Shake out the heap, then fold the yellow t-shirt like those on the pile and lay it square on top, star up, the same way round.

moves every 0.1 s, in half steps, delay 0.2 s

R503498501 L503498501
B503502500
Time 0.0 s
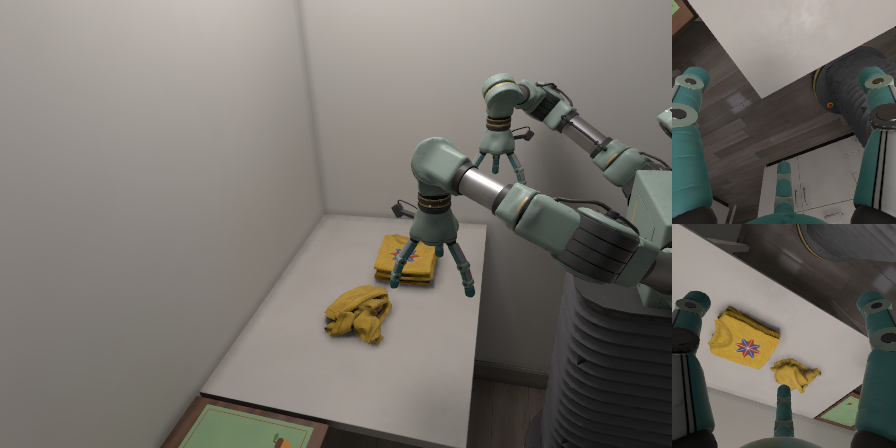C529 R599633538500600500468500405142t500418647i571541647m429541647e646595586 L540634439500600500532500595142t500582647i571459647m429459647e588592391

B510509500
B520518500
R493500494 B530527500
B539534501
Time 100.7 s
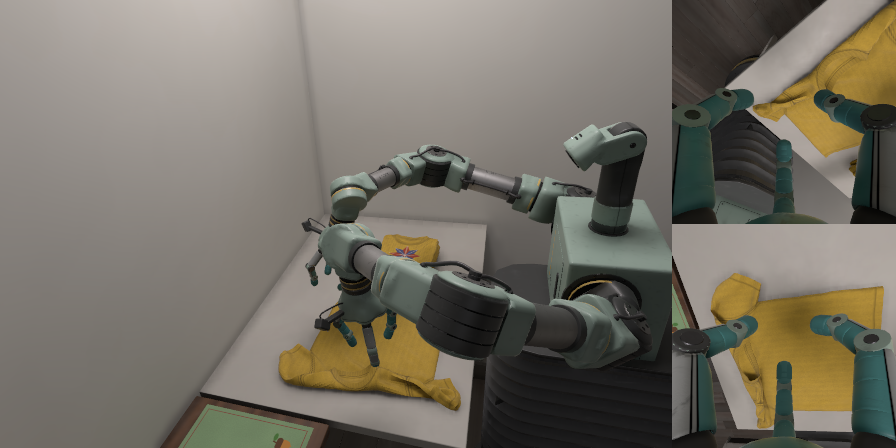C529 R483668492471596500584525548058t500463646i532518647m468519647e557615533 L504661422510599503409509541067t500541647i536479647m464480646e535592360

R529494559496534484500 L447484507496462506500
R529494559496534484500 L447484509498462505500
R529494557494534485500 L447486509498462505500
R528494556494534485500 L448488511498464505500
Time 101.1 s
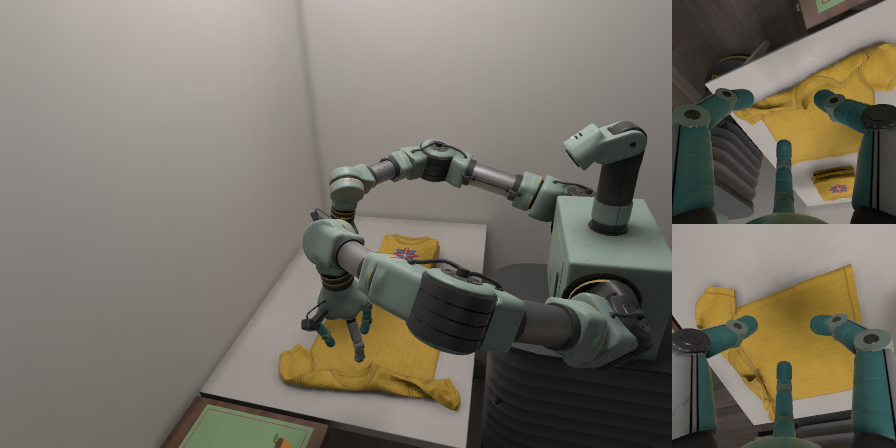C529 R488667500480598502593519530058t500463646i532518647m468519647e560613537 L496659423507600502402507520067t500541647i536479647m464480646e532594364

R525494554495532487500 L451490512496464506500
R525496554496530486500 L451492512496466506500
R524496553496530486500 L453492513496466506500
R524496551496528486500 L455494512498468505500
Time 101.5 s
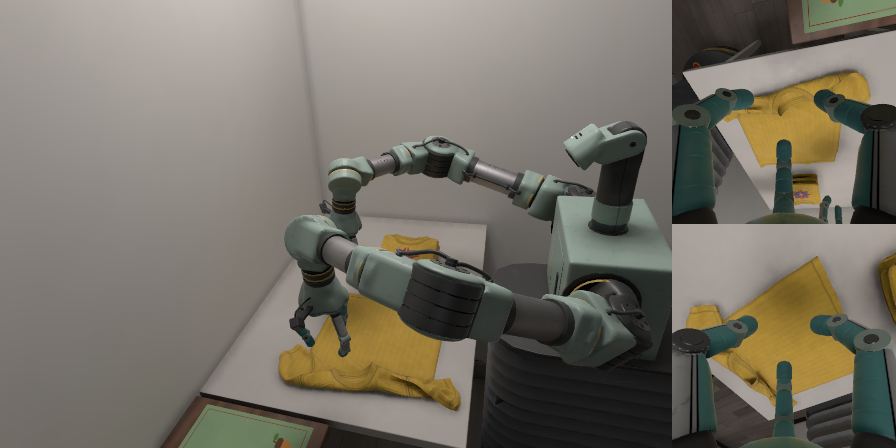C529 R492666511489599502599510508058t500463646i532518647m468519647e562612541 L485657425504600502400504496067t500541647i536479647m464480646e530594370

R522496547497526488500 L458496513498470505500
R521498545498524490500 L462496514497474503500
R517498530497518493500 L473496509497482503500
R511498515
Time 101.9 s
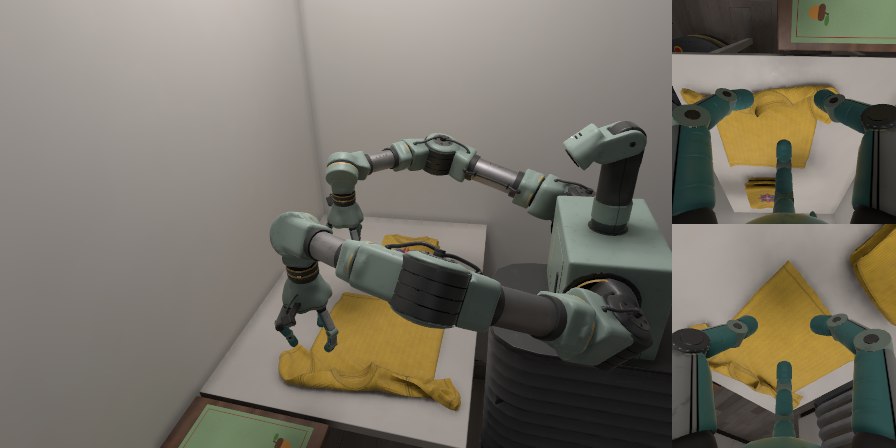C529 R496666520497600501600503491058t500463646i532518647m468519647e564612544 L477657427501600501403501477067t500541647i536479647m464480646e527594376

hold
hold
hold
hold
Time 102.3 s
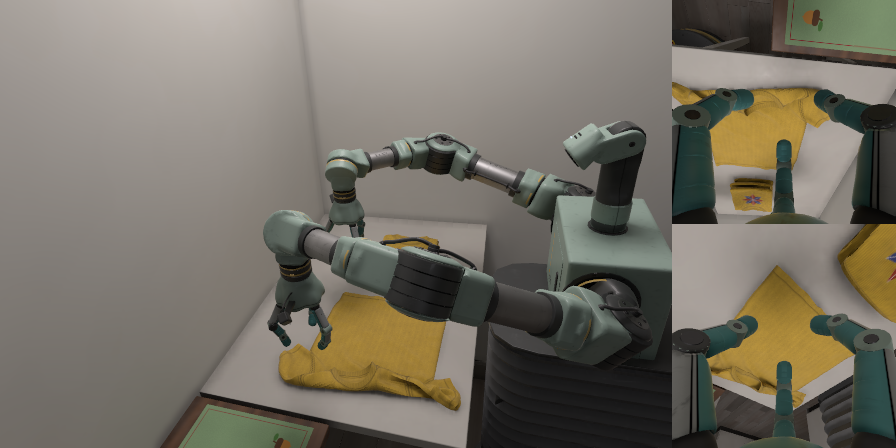C529 R497666523500600499599500485058t500463646i532518647m468519647e565612546 L474656428500600499404500471067t500541647i536479647m464480646e526595380

hold
hold
R502498499
hold
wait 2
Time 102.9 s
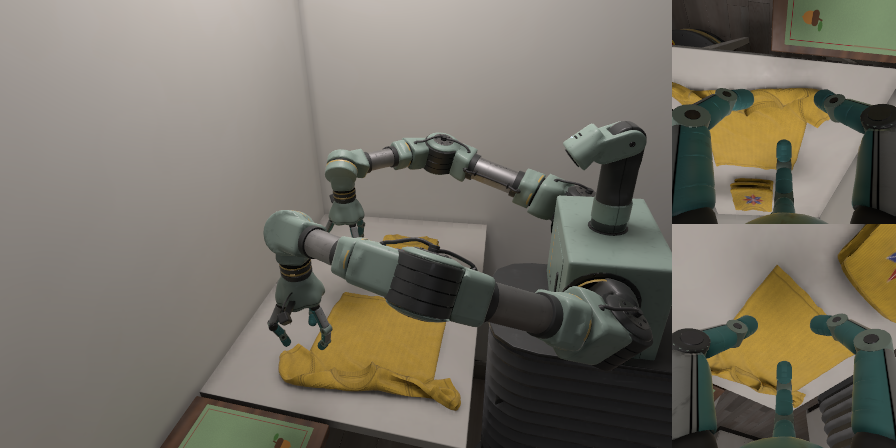C529 R497666523500600499599500485058t500463646i532518647m468519647e565612545 L474656428500600500404500471067t500541647i536479647m464480646e526595380

L521504524t500504500i503498500m496498500
L539510546t500506500i505497500m495497500
L557518567
L561524572
L563530573502502499500
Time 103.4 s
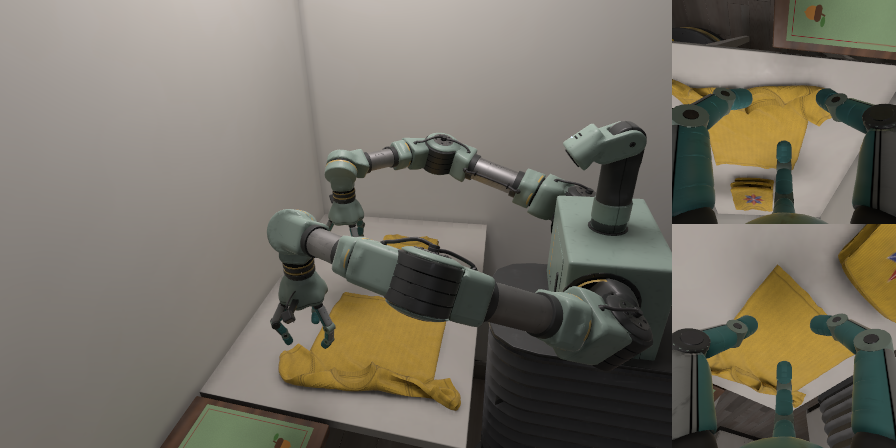C529 R497666523500600500599500485058t500463646i532518647m468519647e565612545 L476657431500600500404500471073t500544647i538478647m462478646e526594381

L563536571
L563544571
L561550568
L560554564
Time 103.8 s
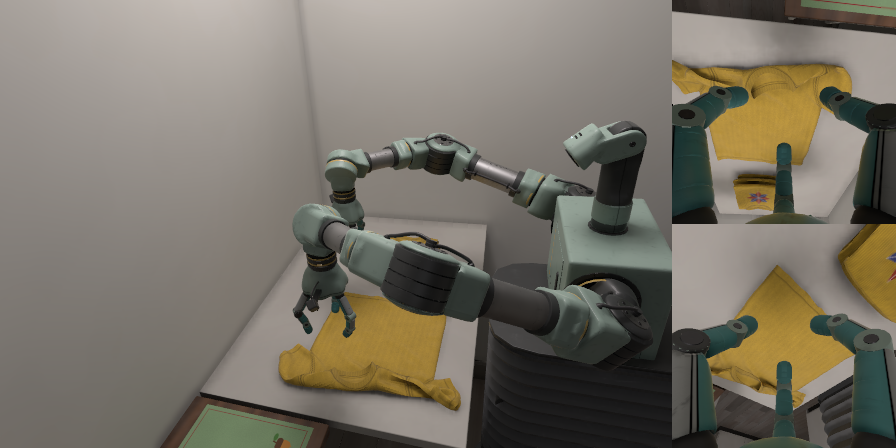C529 R497666523500600499599500485058t500463646i532518647m468519647e565612545 L486662444500600500404500472078t500547647i541477647m460477646e525595385

L557558558500502500500
L553560554
L550564546e486530543
L545568540e486532539
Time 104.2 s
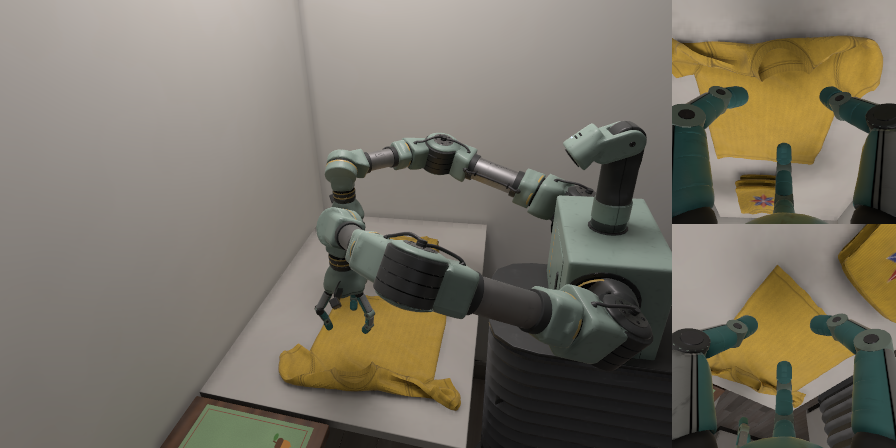C529 R497666523500600499599500485058t500463646i532518647m468519647e565612545 L496672455500600500404500472078t500547647i541477647m460477646e523598391

L543572534
L538576527502498499500
L534582525502496499500
L527584519
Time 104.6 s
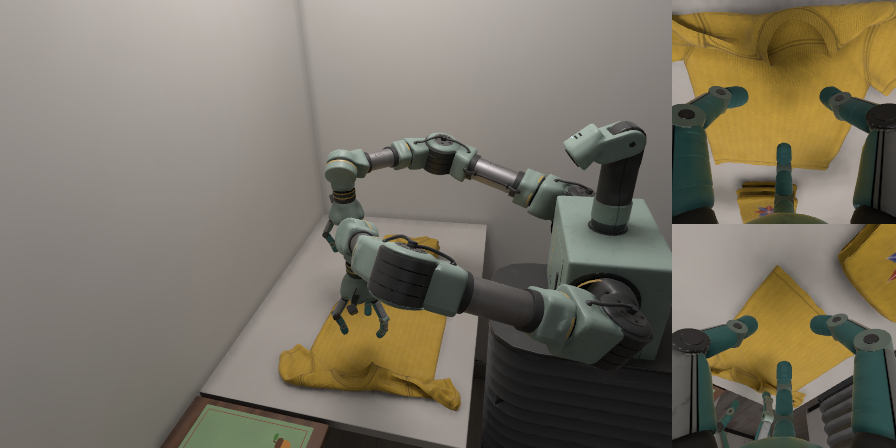C529 R497666523500600499599500485058t500463646i532518647m468519647e565612545 L504684463500600500404500473078t500547647i541477647m460477646e521603397

L523584512500496500500
L514578503
L508568494
L503544492
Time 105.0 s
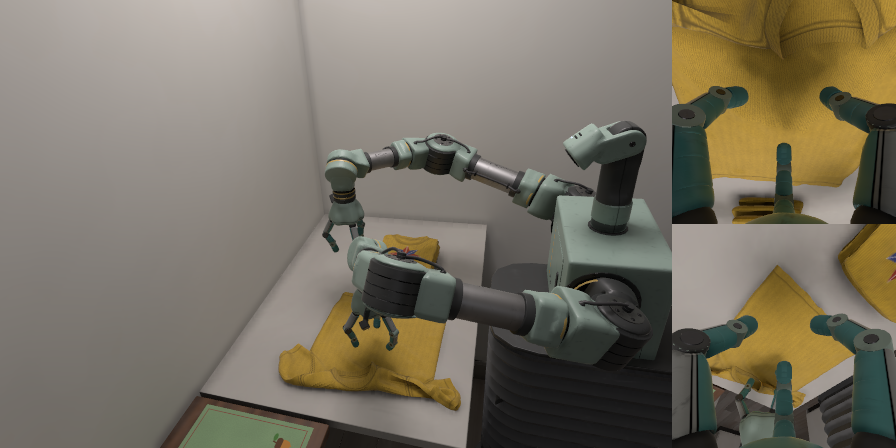C529 R497666523500600499599500485058t500463646i532518647m468519647e565612545 L508697466500600500404500471078t500547647i541477647m460477646e518612402

hold
hold
hold
L502498499
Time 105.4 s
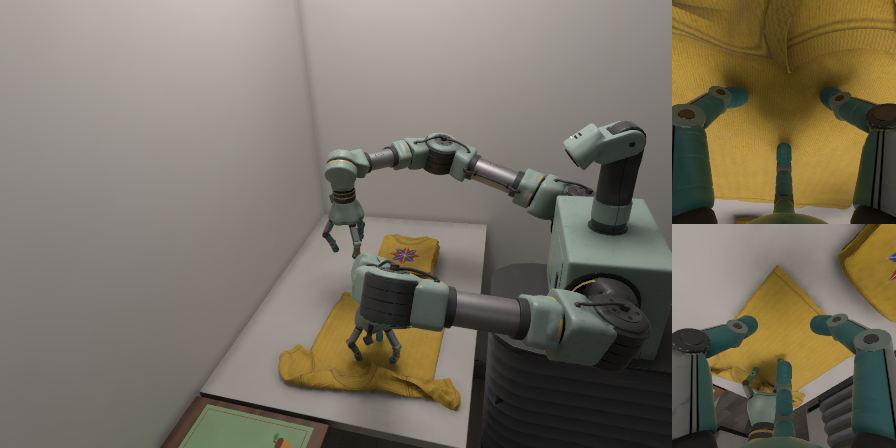C529 R497666523500600499599500485058t500463646i532518647m468519647e565612545 L509708466500600500405500470078t500547647i541477647m460477646e516618403

hold
L501498497
L501498497
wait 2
L500498489
